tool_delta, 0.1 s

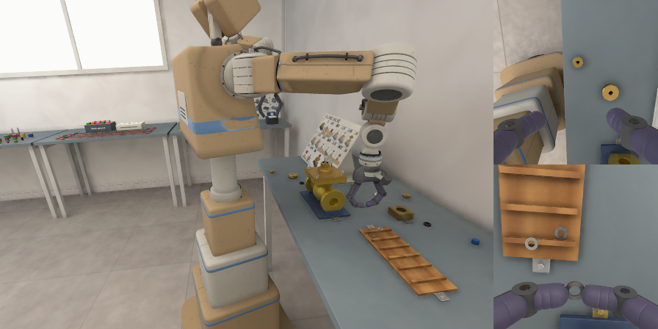R 350 409 690, 1 100 -1, -99 1 -14, 9, tips 0 -14 129, 0 12 130. L 107 188 1248, 0 100 0, 99 0 14, 50, tips 0 33 146, 0 -33 147. Base. Camera 504, -2 34 94, 100 5 0

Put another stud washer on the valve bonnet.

R456523474499500499491t500505497i500493496 L500500500500500500499t500500500i500499500 B500500500
